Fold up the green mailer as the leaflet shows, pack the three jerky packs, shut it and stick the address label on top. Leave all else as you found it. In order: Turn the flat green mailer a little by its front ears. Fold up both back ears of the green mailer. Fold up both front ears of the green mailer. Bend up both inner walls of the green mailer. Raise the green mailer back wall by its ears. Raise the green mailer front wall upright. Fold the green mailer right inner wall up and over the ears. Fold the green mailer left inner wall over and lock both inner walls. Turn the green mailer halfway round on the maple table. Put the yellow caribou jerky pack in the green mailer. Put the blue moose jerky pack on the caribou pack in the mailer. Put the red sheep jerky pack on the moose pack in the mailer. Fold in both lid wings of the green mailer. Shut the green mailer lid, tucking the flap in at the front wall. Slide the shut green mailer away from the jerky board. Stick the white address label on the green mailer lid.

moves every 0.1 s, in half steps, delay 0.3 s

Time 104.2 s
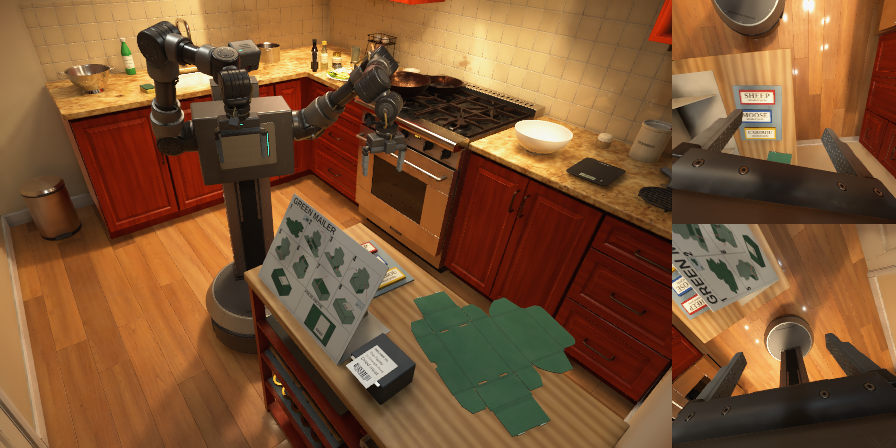C535 R441638525500600500405500469110e381568568 L547658546500600500595500531110e545590608

hold
R500496500 L500496500
R500490500e500490500 L500490500e500490500
R500480500e500478500 L500480500e500478500
R500470500e499468497 L497468501e502468501
R497460501e500462500 L497460501e500462500
R497450501e501458504 L500452500e496456499
R500444500e502456507 L500446500e492452499
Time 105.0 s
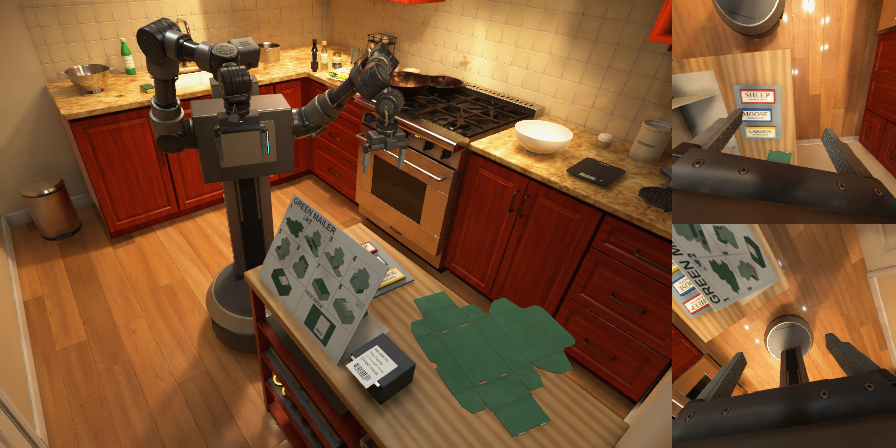C535 R441635525500600500405500469110e381566569 L548655546500600500595500531110e545588608

R500450500e503456503 L500450500e496454501
R500458500e500456500 L500456500e500456500
R500460500e499456497 L500458500e502458501
R500458500e500456500 L500458500e500458500
R500454500e500456500 L500456500e500456500
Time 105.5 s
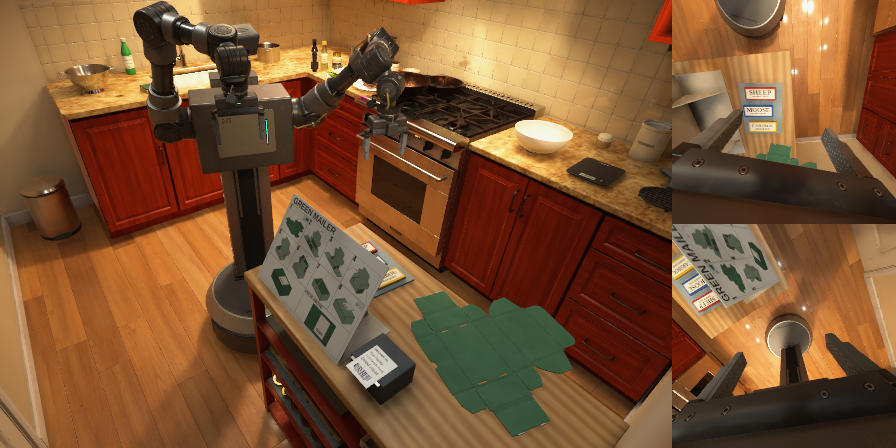C535 R441622525500600500405500469110e382556569 L547642546500600500595500531110e544576608

R499456502e500456500 L500456500e500456500
R499456502e500456500 L500454500e500456500
R498460499e500458500 L500458500e502458501
R499456497e500456500 L498456499e500456500
R500456500e500456500 L500456500e500456500
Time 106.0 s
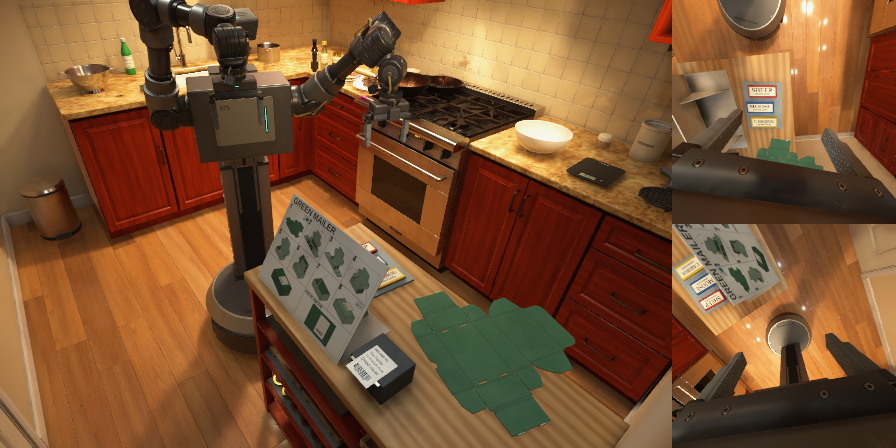C535 R441611525500600500405500469110e382544569 L547631546500600500595500531110e544565608

R500458500e501456498 L500458500e500458500
R499458502e500456500 L500458500e502458501
R500456500e500456500 L500458500e502456501
R500454500e500456500 L500454500e500456500
R500454500e500456500 L497454501e498456499
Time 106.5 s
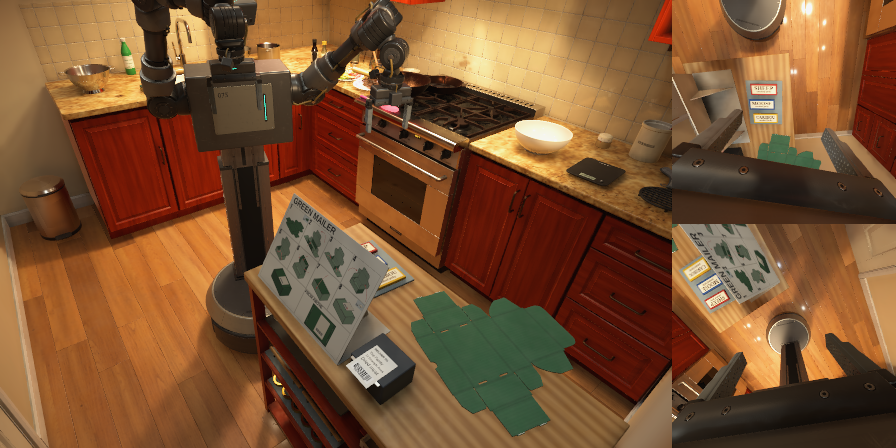C535 R441599525500600500405500469110e382531569 L547619546500600500595500531110e544552608

R500456500e500456500 L497454501e500456500
R498458499e500456500 L500456500e500456500
R497458501e498456499 L500458500e500456500
R500458500e499456497 L500460500e502458501
R500464500e497458495 L500466500e506460500
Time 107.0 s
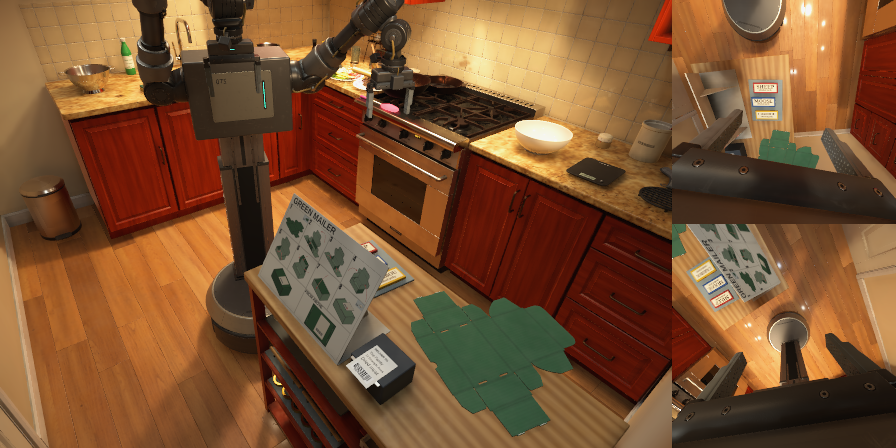C535 R441588525500600500405500469110e382522569 L547608546500600500595500531110e544542608

R500476500e498466493 L500476500e506470500
R500486500e499480497 L500486500e504482501
Le500494500
hold
hold
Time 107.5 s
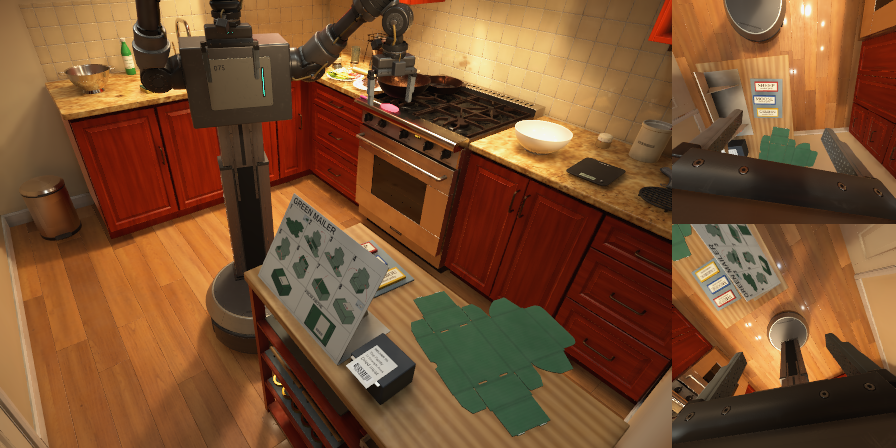C535 R441580525500600500405500469110e381511568 L547600546500600500595500531110e545532608

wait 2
L499498502
L504496506
L511494512497496501500
L518492516497494501500
L524490525496494501500
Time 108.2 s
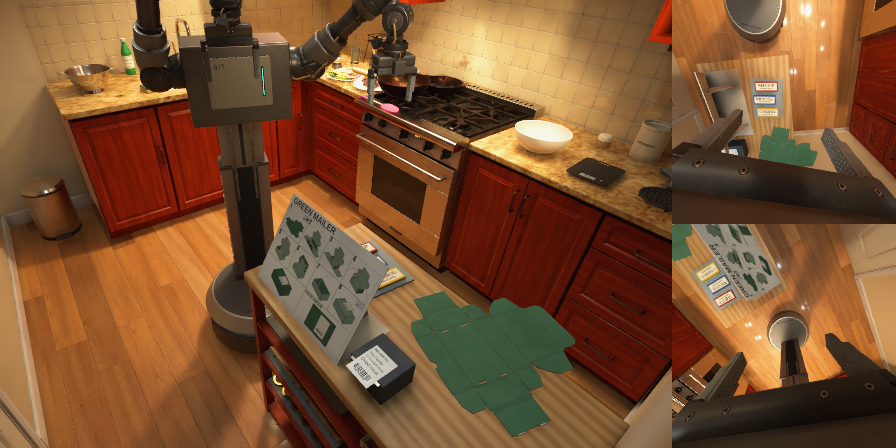C535 R441579525500600500405500469110e381510569 L548600546500600500595500531110e545531609

L528490530495492503500e514496542
L532490536493490502500e515496551
L536490543492490504500e517498556
L539490548492488506500e522504562
L540494553492488506500e524508567
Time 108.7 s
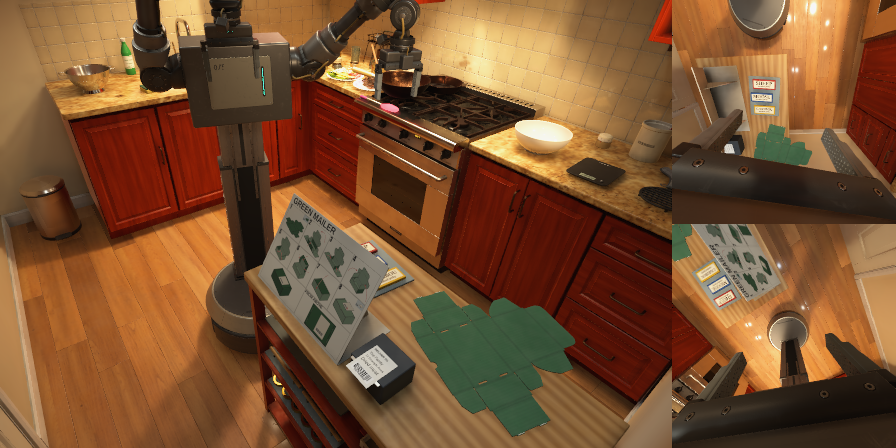C535 R441579525500600500405500469110e381510569 L553598552498600496593503537110e548531615

L540498557491488508500e526514574
L538502559491488510500e527520578
L533508559488486511500e526526582
L531514561487486513500e527534585
L525520559487488513500e528544583
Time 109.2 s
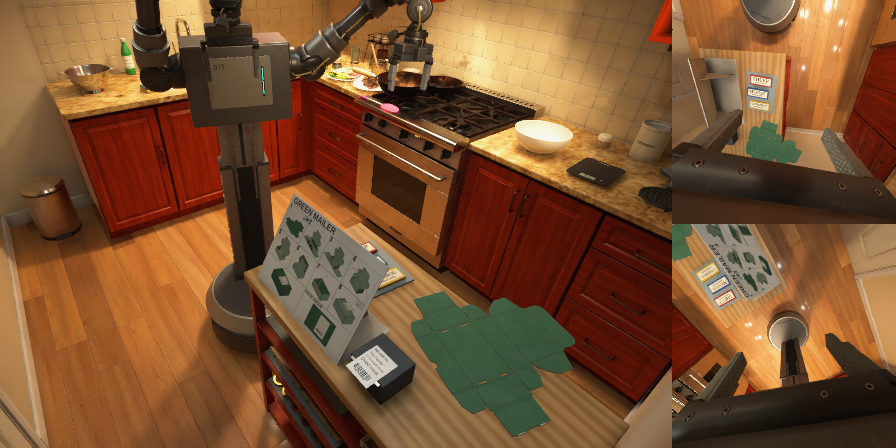C535 R441579525500600500405500469110e381510569 L563596565494599488588511546110e554533633

L520528555487490515500e526550580
L514534549486492517500e526560576
L504538539486494518500e528568570
L496544530486496518500e528576562
L487548519483500520500e527582553
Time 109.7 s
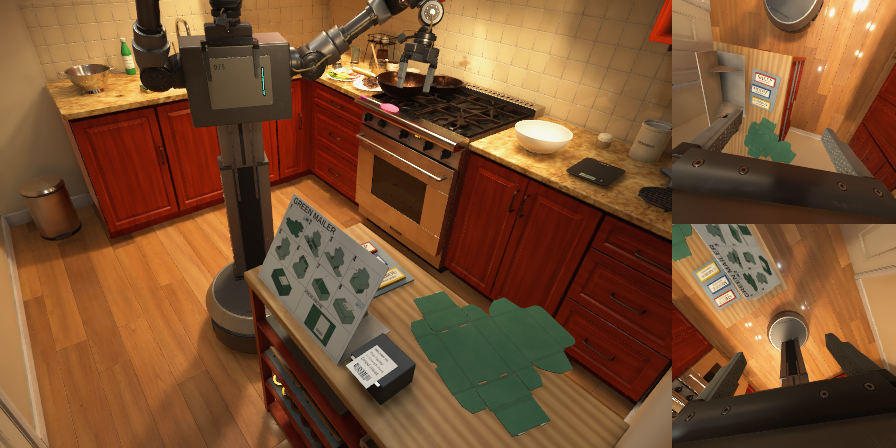C535 R441579525500600500405500469110e381510569 L570601580484595475581528552110e561543654

L477550507483504520500e527590540
L466550493483506520500e527594526
L458554482482510522500e528602511
L447554468482516522500
L437554454481522519500e526600473
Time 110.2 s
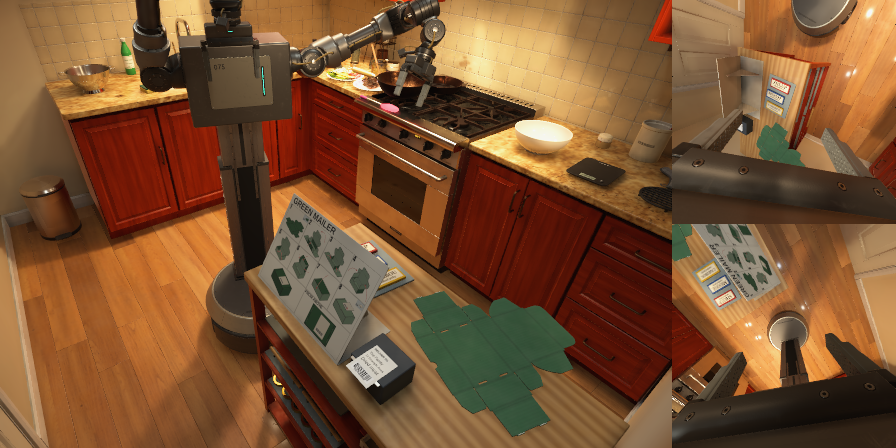C535 R441579525500600500405500469110e381510569 L566615585466585460573551546110e569569671

L429550441479528518500e527596456
L417542433480532517500e524592438
L407534425479536514500e521582423
L395528424480538510500e515568410
L386518423479542506500e512552392
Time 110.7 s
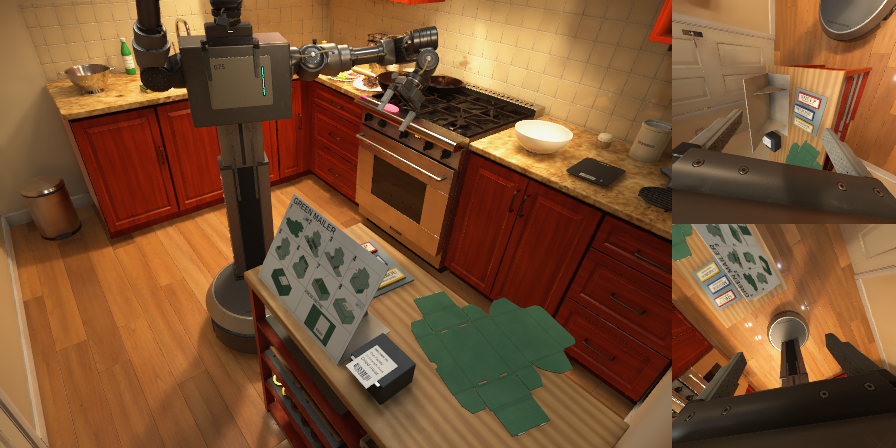C535 R441579525500600500405500469110e381510569 L552627575445571456570568524110e575590667

L381508427479544501500e506534384
L374500434479546499500e500516378
L371494443480548496500e492496375
L374492455480548489500e484484375
L379490465482546486500e476466381
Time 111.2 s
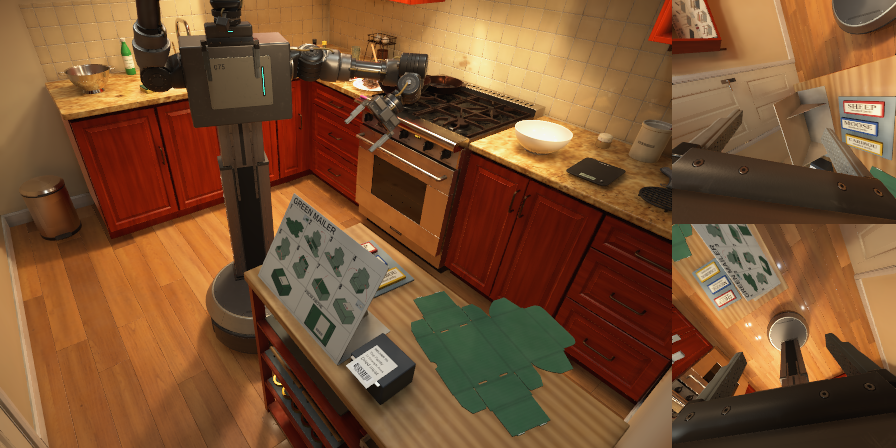C535 R441579525500600500405500469110e381510569 L523632555427561468567573485110e579606641

L388492476482544484500e473452390
L397494485483544480500e465438396
L408498493485542476500e456428402
L420500499485540474500e452414415
L436504504487538470500e449412424
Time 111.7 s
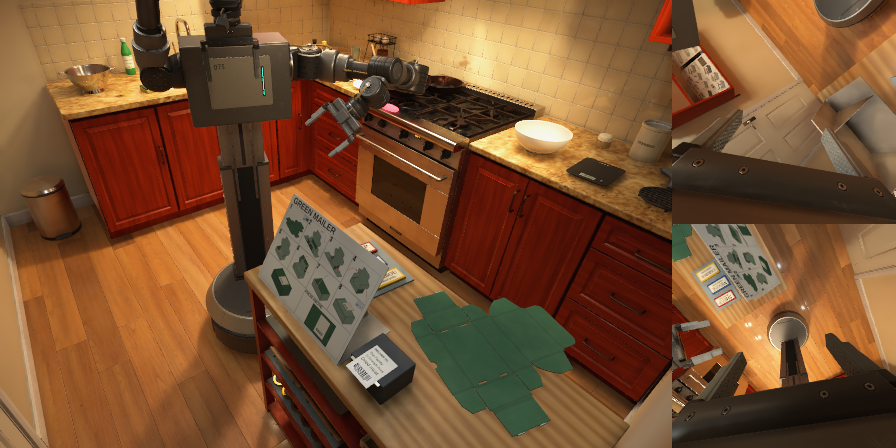C535 R441579525500600500405500469110e381510568 L492631545425566490560560447110e574600610

L450508505487534468500e445410436
L463510505487530468500e441410447
L477510505489528469500e440410459
L488510505489524469500e437410469
L499510504491522470500e436414477
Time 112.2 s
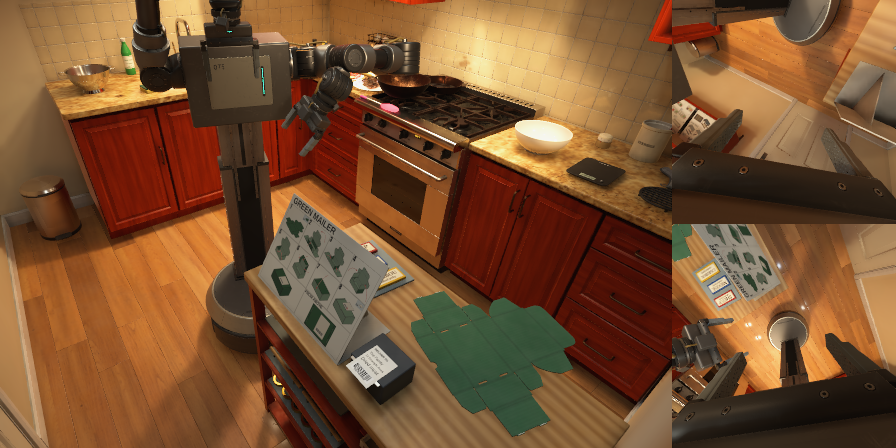C535 R441579525500600500405500469110e381510568 L475632545444582504549538422110e561579588

L505508504492520468500e438416484
L512504502491516470500e440424491
L517502499492514472500e444430498
L522500497494512475500e447438502
L524498497495508477500e451446503
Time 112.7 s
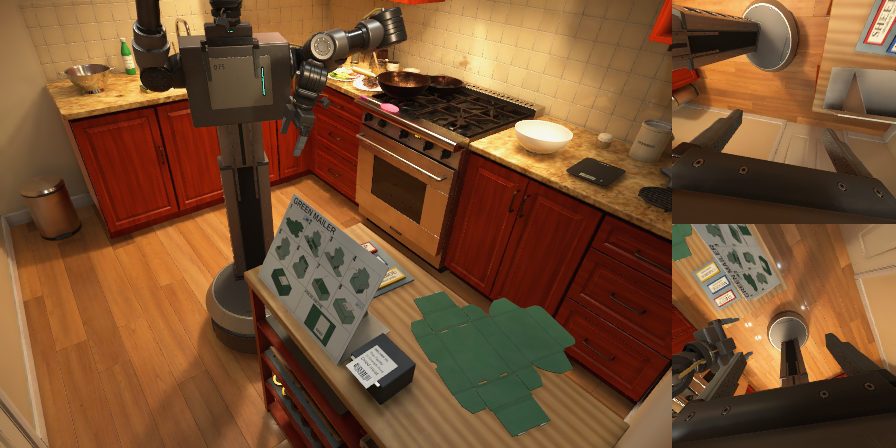C535 R441579525500600500405500469110e381510568 L474635546472596505539516409110e542553580

L524498497494506479500e456454505
L521498499495506482500e460460506
L520496498497506484500e467468506
L516494497496504486500e473474506
L511496497497502491500e480482504
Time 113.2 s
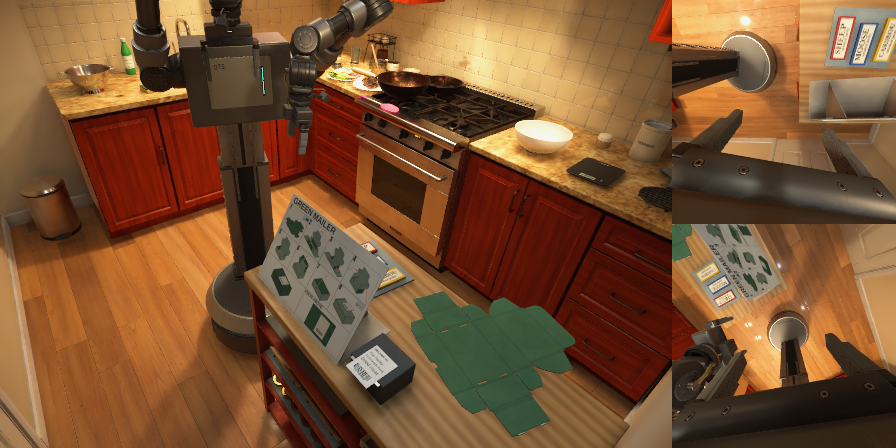C535 R441579525500600500405500469110e381510568 L479634545492600502533504406110e530540581

L508498501498500493500
hold
hold
hold
B500500498
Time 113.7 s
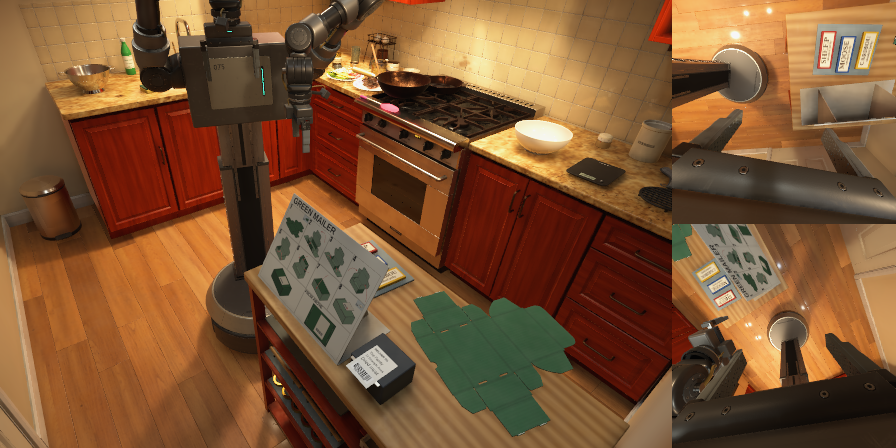C535 R441579525500600500405500469110e381510568 L482634545500600500532500405110e526535582

B500500492
B500500482
B500500472
L497498497 B500500463
R494500498 B500500455
L496500499500502500500 B500500447
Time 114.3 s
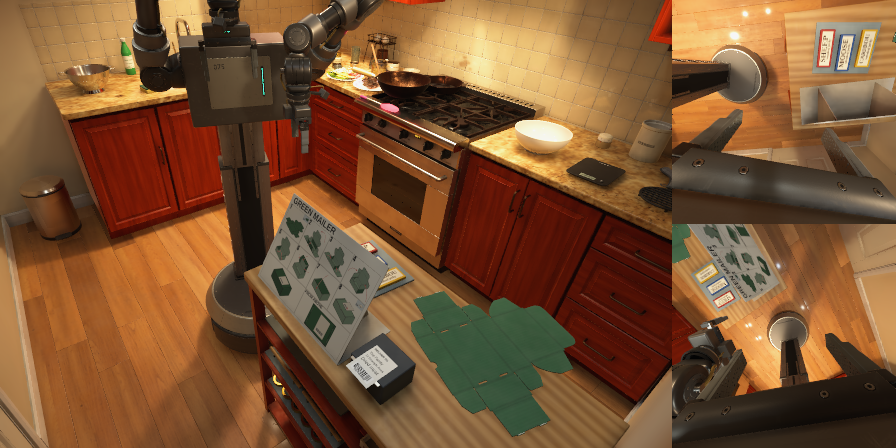C535 R439579525500600500404500471110e380510569 L480634544500600500530500405110e525535579

R496500501 B500500440
B500500434
B500500428
B500500423
B500500420
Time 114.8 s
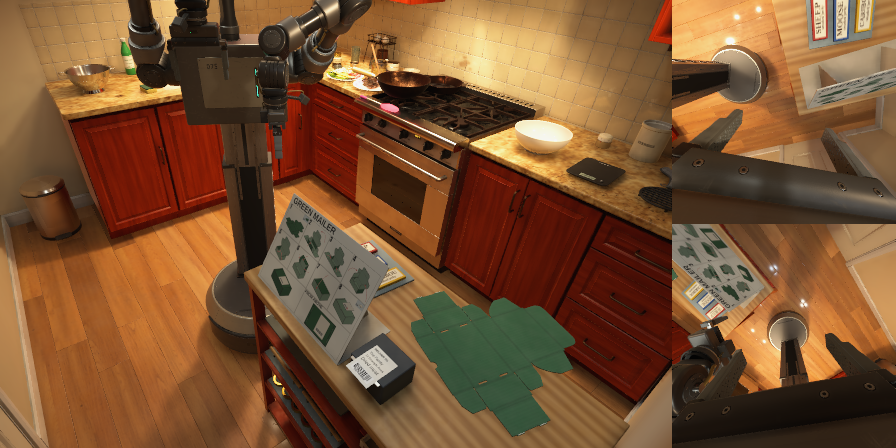C535 R416579522500600500400500490110e366510579 L461634533500600500510500400110e509535557

B500500417
L497498501 B500500416
B500500414
B500500417
B500500418
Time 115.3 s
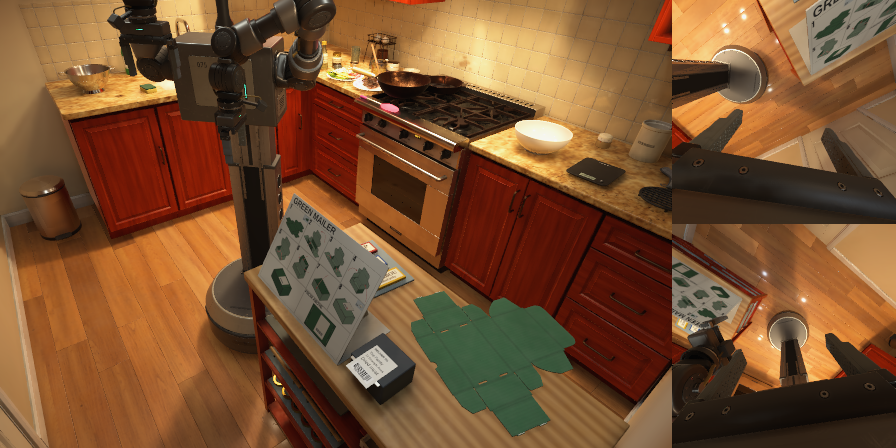C535 R387579526500600500401500516110e354510592 L433634525500600500484500401110e489535538

B500500421
B500500424
B500500429
L502500501 B500500435
B500500442
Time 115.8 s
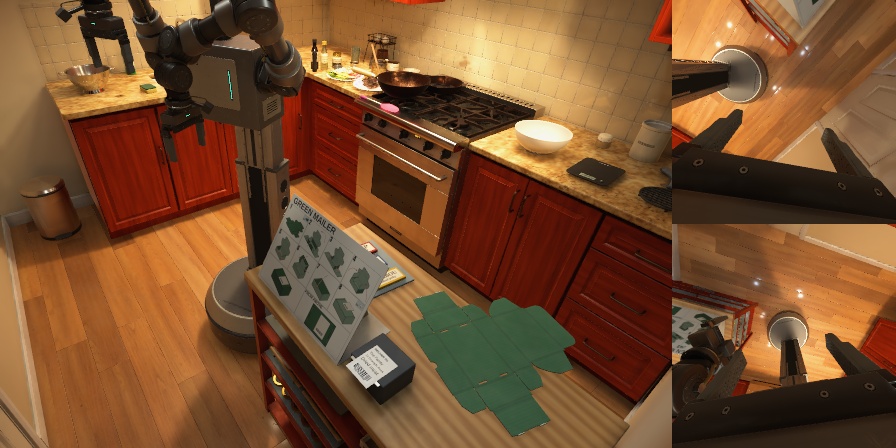C535 R355579541500600500411500545110e343510613 L398634526500600500455500411110e455535521

B500500450
L503500499 B500500458
B500500466
B500500476
R503500499 L503500499 B500500485
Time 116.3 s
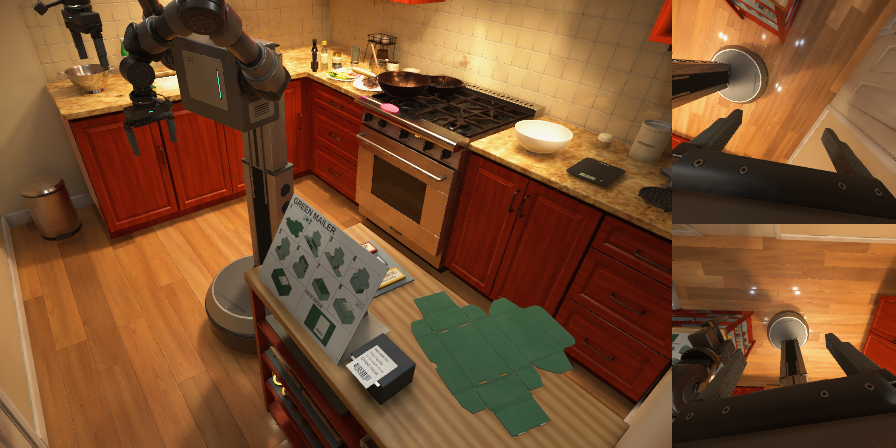C535 R335579557500600500423500564110e340510631 L374634533500600500436500423110e428535515

R503500497
B497500496
L503500499 B493500493
B487500487
B482500481
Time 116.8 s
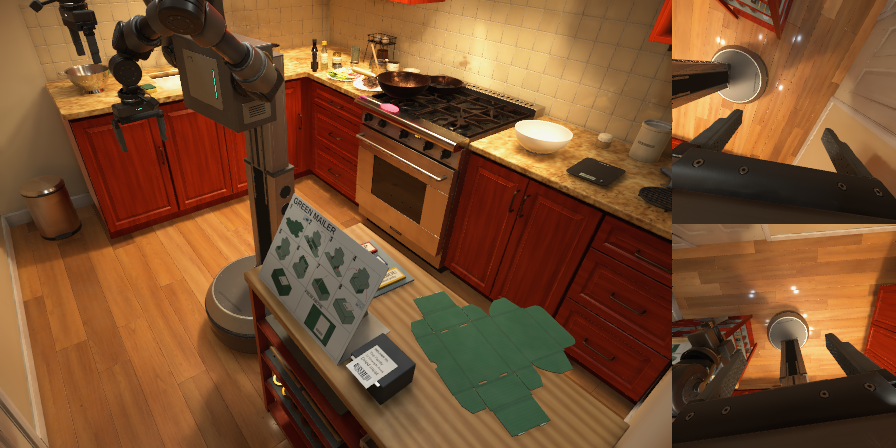C535 R329579564500600500428500570110e340510637 L366634536500600500430500428110e419535515

B477500476
B473501470
R503498505 B468501464
B463501460
L501498503 B458502457
